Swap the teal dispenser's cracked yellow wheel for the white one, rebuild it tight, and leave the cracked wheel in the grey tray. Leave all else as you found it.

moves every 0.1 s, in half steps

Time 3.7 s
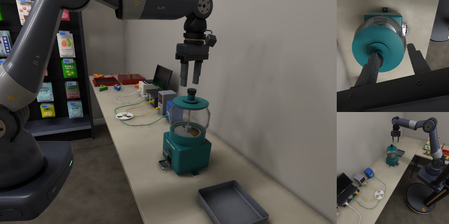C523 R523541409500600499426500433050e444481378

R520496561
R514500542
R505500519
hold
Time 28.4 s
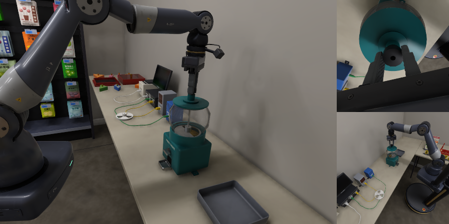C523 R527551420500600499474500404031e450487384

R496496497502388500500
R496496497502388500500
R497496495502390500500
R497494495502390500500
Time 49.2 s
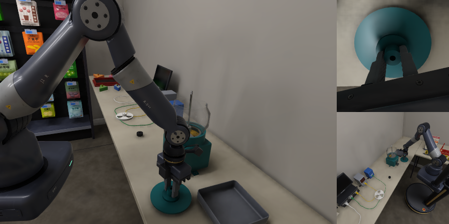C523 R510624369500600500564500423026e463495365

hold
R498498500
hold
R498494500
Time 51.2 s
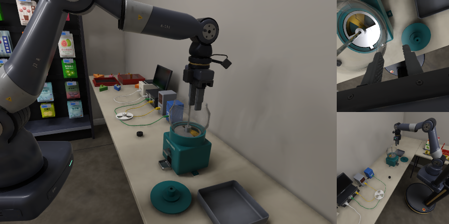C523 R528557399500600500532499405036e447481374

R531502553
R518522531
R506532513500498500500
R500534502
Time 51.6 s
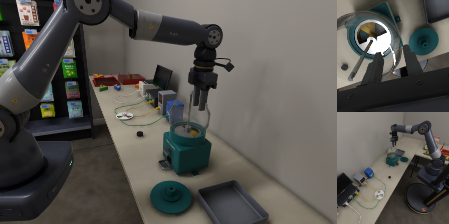C523 R532562405500600500532500405036e453487378

R498522498
hold
hold
hold
R496498497500500500493
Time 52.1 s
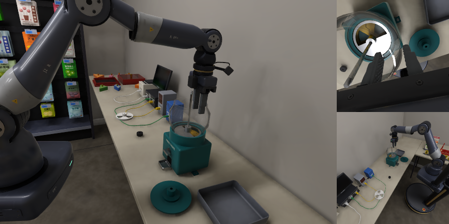C523 R532564405500600500532500405036e453487378

hold
hold
R498498500500500498493
hold
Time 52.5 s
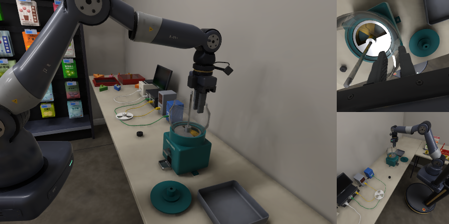C523 R531564405500600500532500405022e453487378

R498498498500500500493
hold
R498498498500500500494
hold
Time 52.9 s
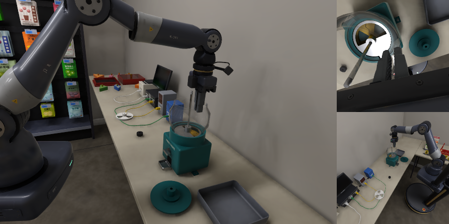C523 R531564405500600500532500405008e453487378

R498498498500500500497
hold
R498498498502500500497
hold
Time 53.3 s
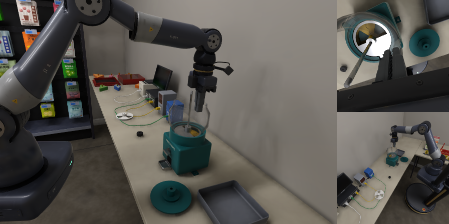C523 R532564405500600500532500405003e453487378

hold
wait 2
R498482498
R498464498
R496440499
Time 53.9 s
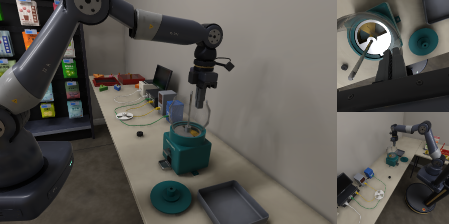C523 R532559405500600500532500405003e453487378

R496424499
R498414498
R498412498
R498410498
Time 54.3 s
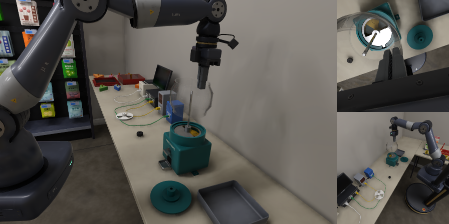C523 R532541405500600500532500405003e451486378

R496410501500498498500
R496404514503496490500
R492402531506494485500
R485416552506490487500
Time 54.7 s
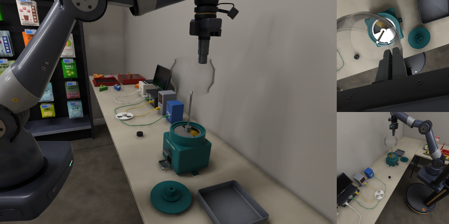C523 R530520410508600502536500407003e450485379

R480440570505486493500
R478478584502482498500
R474512587500482500500
R473542581497484506500
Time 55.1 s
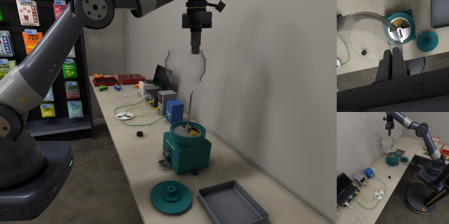C523 R526518429509600504547499412003e451489388

R472560573497486510500
R477576565496486512500
R478580556495488509500
R481584550497490506500
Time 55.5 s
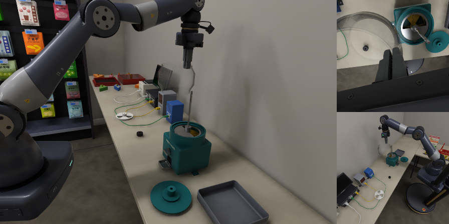C523 R521536443501600499556499417003e452494396

R483590548500490502500
R484590544502492502500
R486590542502492502500
R486592540502492500500
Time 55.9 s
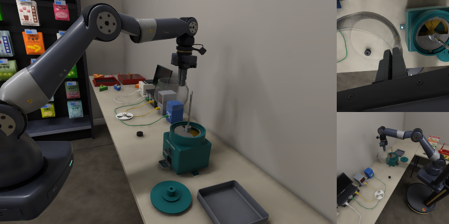C523 R519556453500600500561500421003e451497401

R487592537502492500500
R487594535502494500500
R489594533500494500500
R488594531500494500500
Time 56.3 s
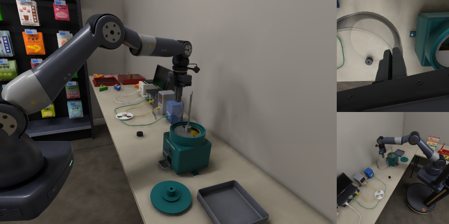C523 R517578461500600499565499424003e453503407

R490594529502494500500
R490584525502496500500
R492568517
R495550507502498500500
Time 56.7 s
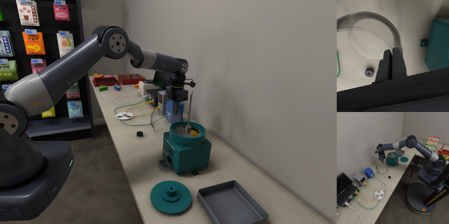C523 R515596466500600500567499426003e455510412

R498538502
R498526500
R498518498
R496506497
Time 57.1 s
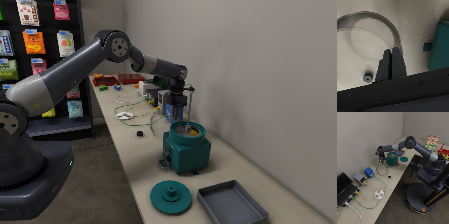C523 R515602467500600500567500426003e456513413

R498500498
R498498498
hold
R498500498500500500540
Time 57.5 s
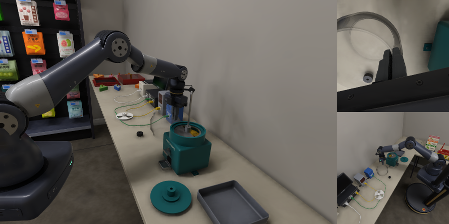C523 R515602467500600500567500426003e456514413

R498498498500500500540
R498498498500500500540
R498496498500500500536
hold
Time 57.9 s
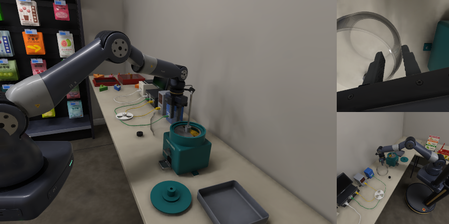C523 R515602467500600500567500426036e456514413

hold
hold
hold
R498496498
R498480498
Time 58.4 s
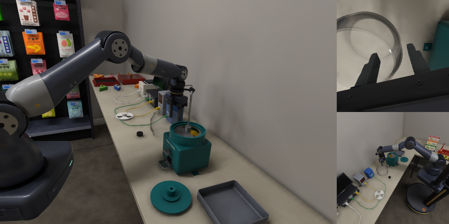C523 R515602467500600500567500426050e456514413

R497462495
R493446489503500496500
R489440476507502493500
R483444459514504486500
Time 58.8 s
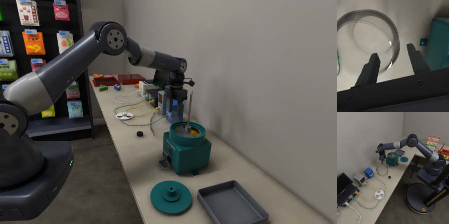C523 R514592464503600502567500426050e453505410

R479456445519506480500
R479464432519508476500
R480472427520508474500
R484478423520510472500
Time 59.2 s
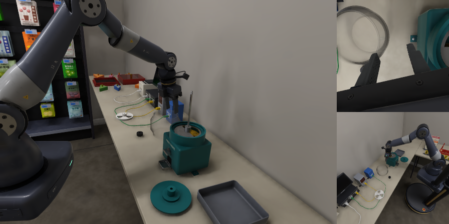C523 R510584451520597516563500422050e441485395

R488482424520512474500
R497486423520512474500
R505490424518512474500
R515494423518514474500
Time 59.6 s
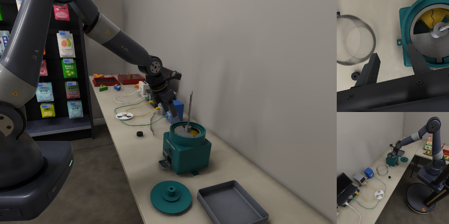C523 R509581435541587527556500417050e431475383

R522496426516516474500
R536498430513518476500
R544500442511516479500
R542506457506512487500
